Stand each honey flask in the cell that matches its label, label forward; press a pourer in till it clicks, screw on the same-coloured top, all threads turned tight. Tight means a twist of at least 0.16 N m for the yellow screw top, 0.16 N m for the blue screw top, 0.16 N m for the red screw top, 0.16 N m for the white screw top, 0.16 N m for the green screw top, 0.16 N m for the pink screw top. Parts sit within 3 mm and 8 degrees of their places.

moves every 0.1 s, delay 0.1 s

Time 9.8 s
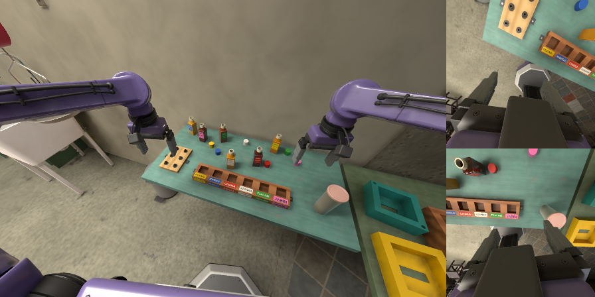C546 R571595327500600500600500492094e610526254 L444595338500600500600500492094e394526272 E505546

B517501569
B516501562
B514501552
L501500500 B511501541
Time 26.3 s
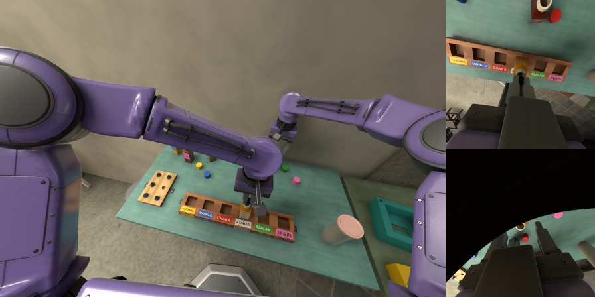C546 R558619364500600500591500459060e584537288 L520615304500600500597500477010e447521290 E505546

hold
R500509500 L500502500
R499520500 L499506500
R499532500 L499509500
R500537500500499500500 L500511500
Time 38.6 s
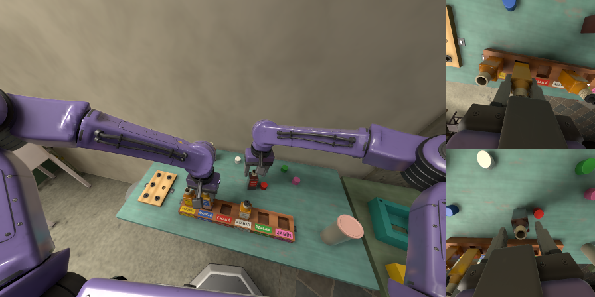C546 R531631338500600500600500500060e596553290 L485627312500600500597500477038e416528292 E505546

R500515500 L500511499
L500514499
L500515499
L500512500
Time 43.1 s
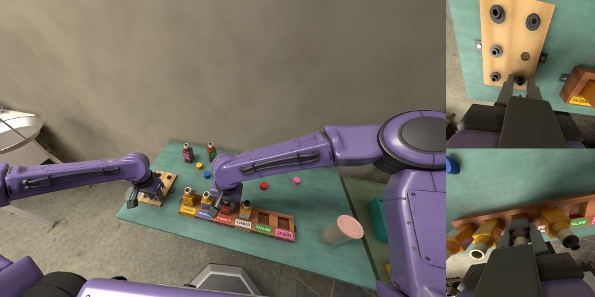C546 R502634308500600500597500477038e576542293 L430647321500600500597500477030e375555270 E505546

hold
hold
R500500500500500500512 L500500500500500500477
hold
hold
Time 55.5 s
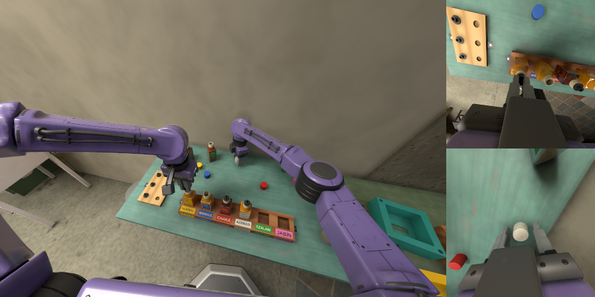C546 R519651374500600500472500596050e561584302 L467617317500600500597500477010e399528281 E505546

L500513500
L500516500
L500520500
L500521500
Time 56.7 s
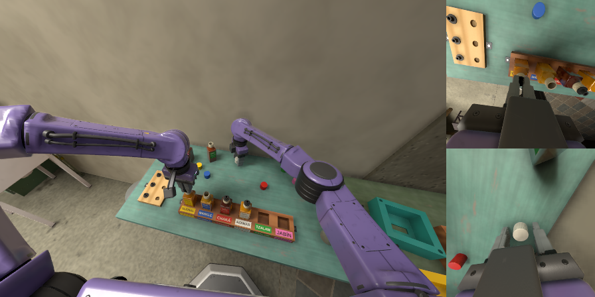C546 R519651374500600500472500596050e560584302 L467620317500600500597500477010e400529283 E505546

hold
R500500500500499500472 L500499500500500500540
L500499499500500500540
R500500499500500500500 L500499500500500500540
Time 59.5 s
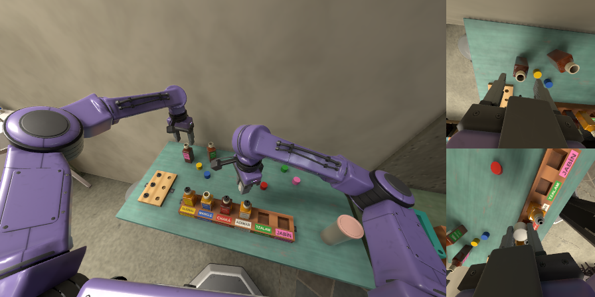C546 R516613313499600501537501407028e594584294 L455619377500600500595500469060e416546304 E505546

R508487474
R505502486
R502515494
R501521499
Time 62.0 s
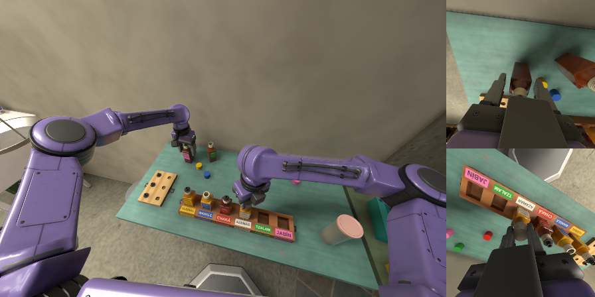C546 R519621305500600500402500479028e602570290 L455636376500600500595500469060e416554307 E505546

R500504499500568500500e499479498
R500504499500568500500e500477497
R500504500499568501500e499477496
R499504500499569501500e496478497
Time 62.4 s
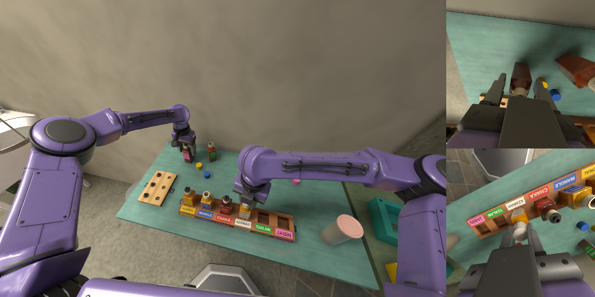C546 R519622305500600501415500553028e602564290 L455636376500600500595500469060e416554307 E505546

R499504499499569500500e497476496
R499504499500569500500e495477496
R499504499500568500500e495476495
R499504499500568500500e494477495
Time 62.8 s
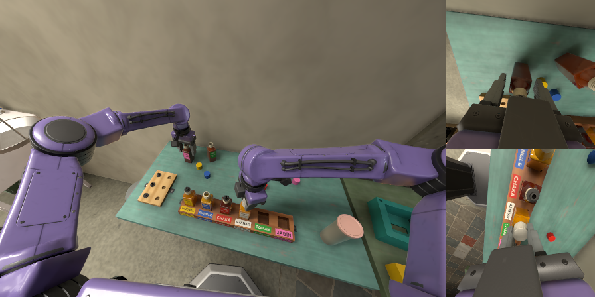C546 R519622305500600500499500600028e600552287 L455636376500600500595500469060e416554307 E505546

R499504500500568500500e492476495
R499504500500568500500e492476494
R499504500500569501500e490475493
R499504500500569501500e489474492
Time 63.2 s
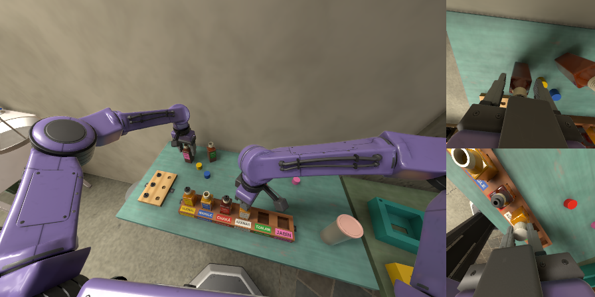C546 R519622304500600500577500564028e597542285 L455636376500600500595500469060e416554308 E505546

R499504500500569501500e487474491
R499504501500568500500e485474490
R499504501500568500500e483474489
R500504501500568500500e481473488
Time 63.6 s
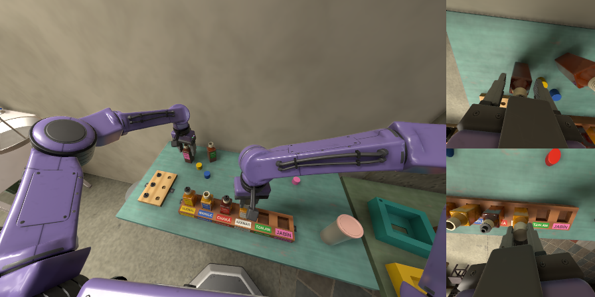C546 R519622304500600500600500492028e593534282 L455636376500600500595500469060e416554308 E505546

R500504501500569500500e479472487
R500504501500569500500e476472486
R500504500500568500500e469469482
R500504500500564500500e455463473
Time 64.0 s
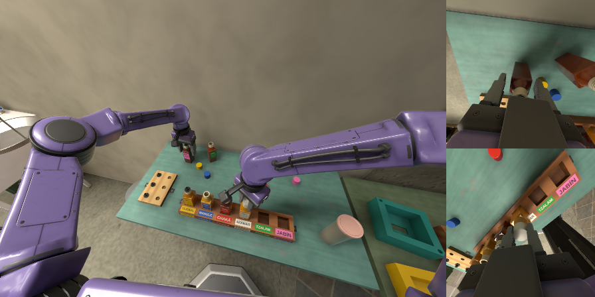C546 R519622304500600500548500412028e583521275 L455636376500600500595500469060e416554307 E505546

R500504500500544500500e461471477
R501504500501522500500
hold
R501504500500501500500
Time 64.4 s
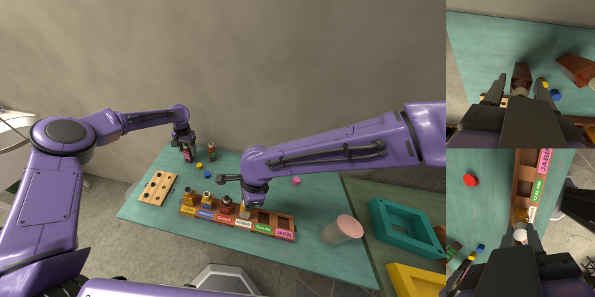C546 R519622304500600500511500401028e574514269 L455636377500600500595500469060e417554308 E505546

hold
hold
R500500500500500500500
hold
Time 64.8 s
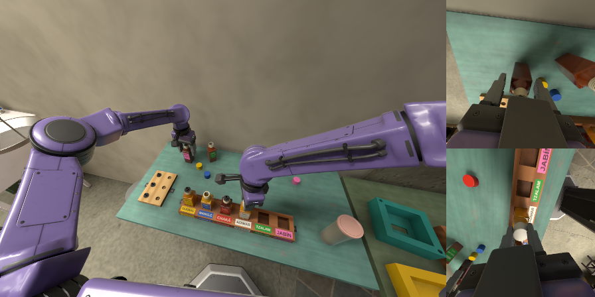C546 R519622304500600500510500401028e574514269 L455636376500600500595500469060e417554307 E505546

hold
hold
R500500500500500500510
hold
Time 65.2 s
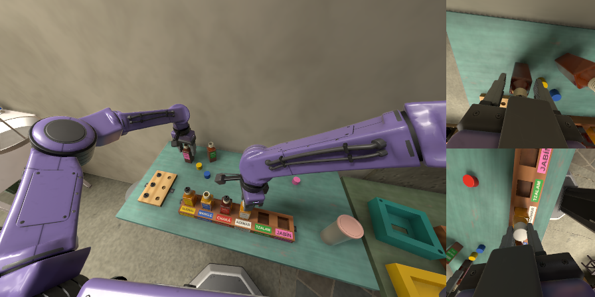C546 R519622304500600500510500401038e574514269 L455636376500600500595500469060e417554307 E505546

R500500500500499500500
R500500500500482500500
R501500499500461500500e519513511
R501499500500446500500e527519516
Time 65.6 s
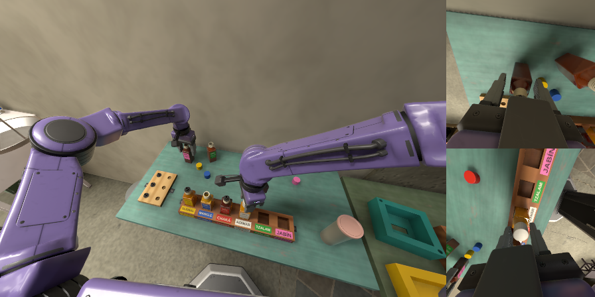C546 R519622304500600500524500403038e574514269 L455636376500600500595500469060e417554307 E505546

R501500500500441500500
R501500500501440500500e526524517
R500500500500440500500
R500500500500441500500e522526515
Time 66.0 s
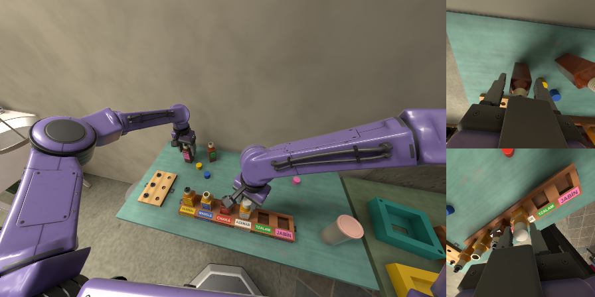C546 R519622304500600500589500455038e586524277 L455636376500600500595500469060e416554307 E505546

R500500500500441500500
R500501500500440500500e519525512
R500500500500440500500
R500500500500440500500e515527511
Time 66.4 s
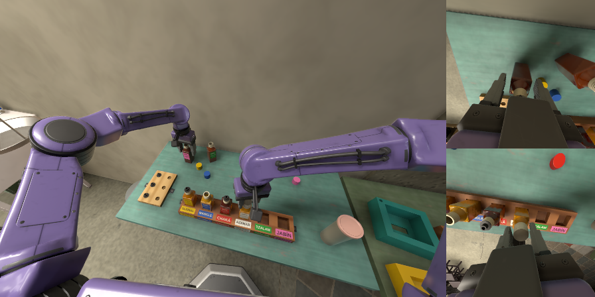C546 R519622304500600500598500522038e592531280 L455636376500600500595500469060e416554307 E505546

R500500500500440500500
R500501500500440500500e512527510
R501500500500440500500
R500500500500441500500e509524508
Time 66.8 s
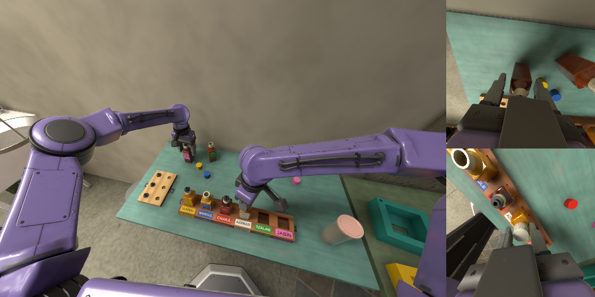C546 R519622304500600500545500589038e598543285 L455636376500600500595500469060e416554307 E505546

R500500500500442500500
R500501500500458500500
R500500500500479500500
R500500500
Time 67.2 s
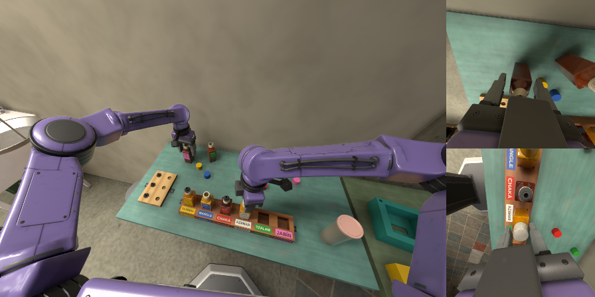C546 R519622304500600500490500599038e600549286 L455637376500600500595500469060e416554307 E505546

hold
hold
R500500500500500500487
hold
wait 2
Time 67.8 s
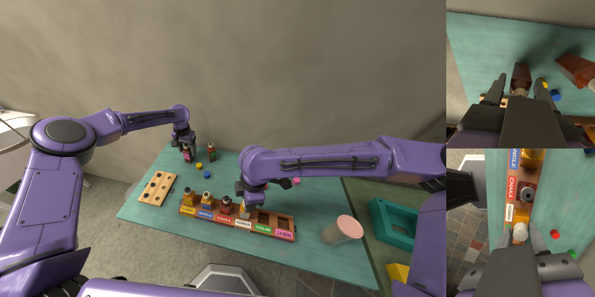C546 R519622304500600500489500599035e600549287 L455637376500600500595500469060e416554307 E505546

hold
hold
R500500500500508500500e500500500
R500500499500528500495
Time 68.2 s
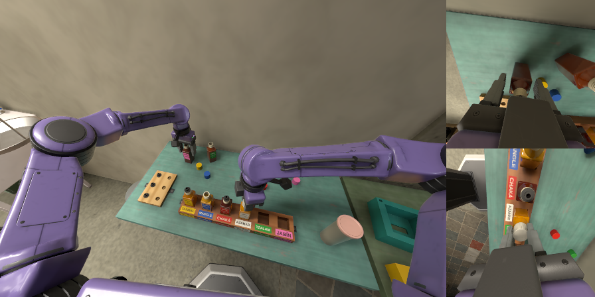C546 R519622304500600500492500600028e600549287 L455637376500600500595500469060e416554307 E505546

R500500499500547500500e495484495
R500500499500557500500
R500500500500559500500e491478493
R500500500500559500500
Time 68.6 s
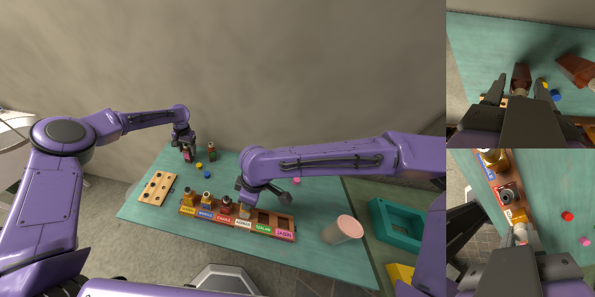C546 R519622304500600500556500583028e597542284 L455636376500600500595500469060e416554307 E505546

R500500500500559500500e489477492
R500500499500560500500
R499500499500560500500e486477491
R499500499500560500500
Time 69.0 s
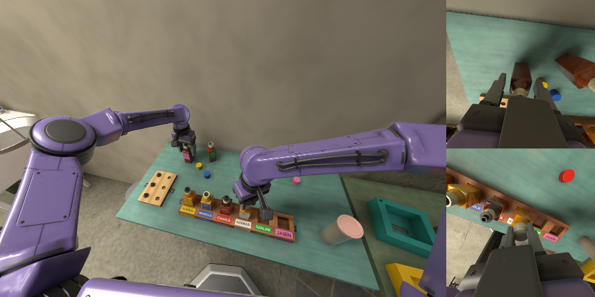C546 R519622304500600500596500529028e594535282 L455636376500600500595500469060e416554307 E505546

R499500500500559500500e484477489
R500500500500559501500
R500500500500559501500e480477486
R499500500500559500500
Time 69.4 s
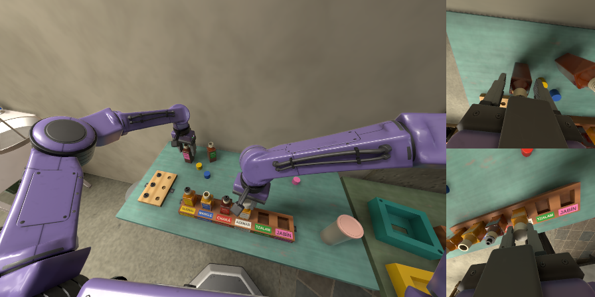C546 R519622304500600500589500454028e587526277 L455636376500600500595500469060e416554307 E505546

R499500500500555500500e477480486
R500500500500544500500
R500500500500530500500
R500500500500515500500
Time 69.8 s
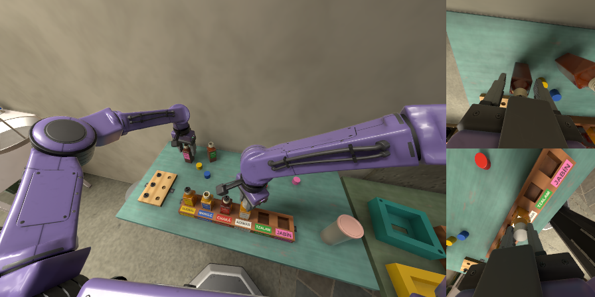C546 R519622304500600500538500408028e578517271 L455636376500600500595500469060e416554307 E505546

hold
hold
R500500500500520500500e492494495
R500500500500537500500
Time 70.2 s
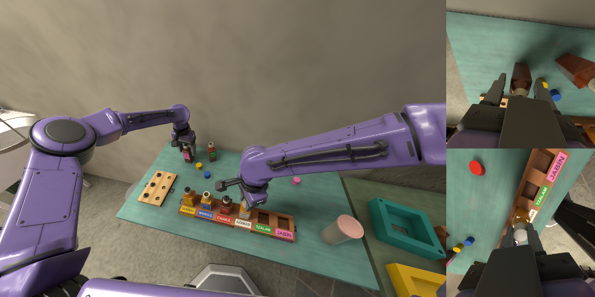C546 R519622304500600500532500405028e577516271 L455636376500600500595500469060e416554307 E505546

R500500500500534500500
hold
hold
R500500500
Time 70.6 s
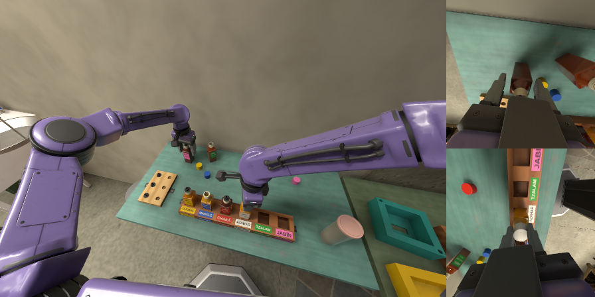C546 R519622304500600500498500400028e572513268 L455636376500600500595500469060e417554307 E505546

hold
R500500500500500500510
R500500500500500500509
hold
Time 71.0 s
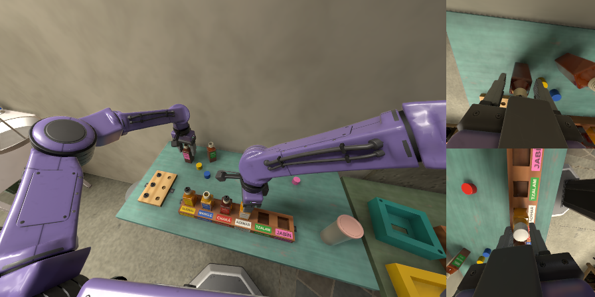C546 R519622304500600500498500400037e571513268 L455636376500600500595500469060e417554307 E505546

hold
R500500500500496500500
R500500500500478500500
R500500500500458500500
R500500499500445500500e526517516
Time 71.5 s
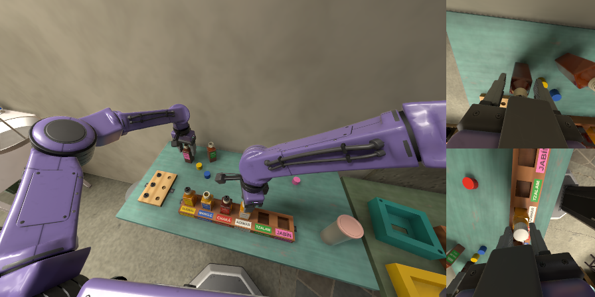C546 R519622304500600500514500401037e573513268 L455636376500600500595500469060e417554307 E505546

R500500499500441500500
R500500500500440500500e528523517
R500500500500440500500
R500500500500440500500e525526515
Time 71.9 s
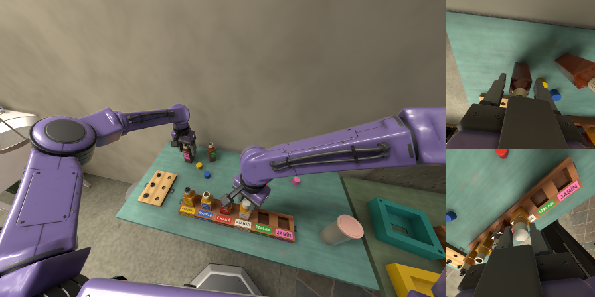C546 R519622304500600500579500439037e582520274 L455636376500600500595500469060e416554307 E505546

R501500500500444500500
R501500500500462500500
hold
R499500500500496500500
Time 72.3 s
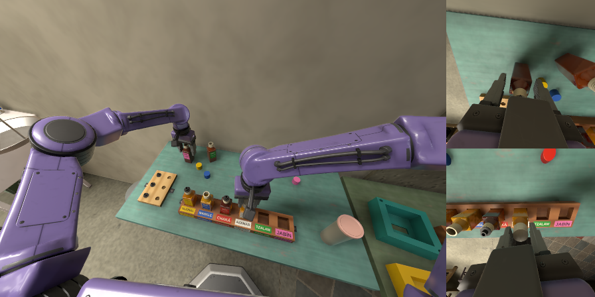C546 R519622304500600500600500498037e590529279 L455636376500600500595500469060e416553307 E505546

hold
hold
R500500500500501500488
hold
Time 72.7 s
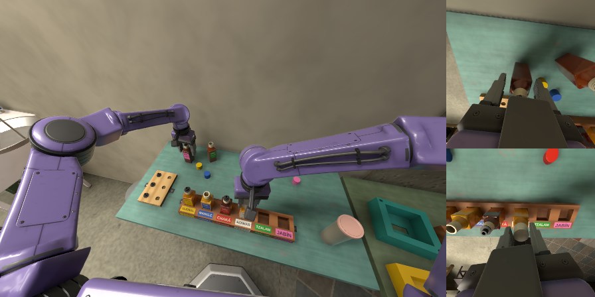C546 R519622304500600500600500498034e590529279 L455636376500600500595500469060e416554307 E505546

R500499499500500500500
hold
R500500500500503500495
R500500500500520500500e495493497
R500500500500540500500
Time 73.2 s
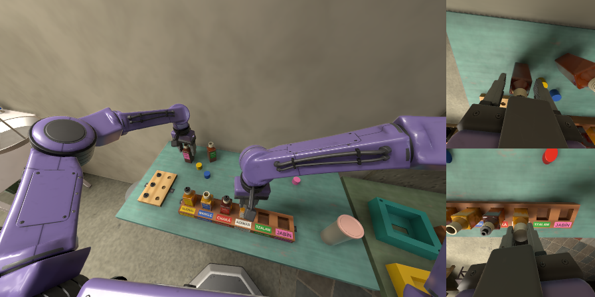C546 R519622304500600500600500495028e589528279 L455636376500600500595500469060e416554307 E505546

R500500499500552500500e483479489
R499500499500554500500
R500500500500545500500e483483489
R500500500500534500500
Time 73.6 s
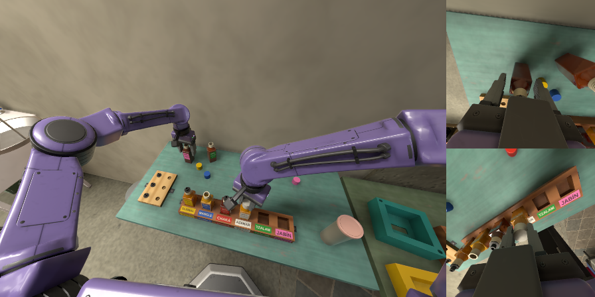C546 R519623304500600500572500431028e582520274 L455637376500600500595500469060e416554307 E505546

R500500500500519500500
hold
hold
hold
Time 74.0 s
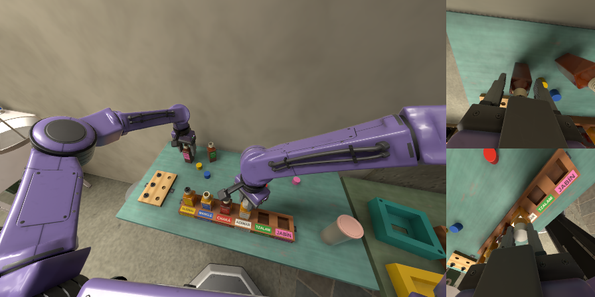C546 R519622304500600500560500420028e580518273 L455636376500600500595500469060e416554307 E505546

R499500499500521501500e492494495
R499500499500539501500
R499500500500535500500
R499500500500518500500
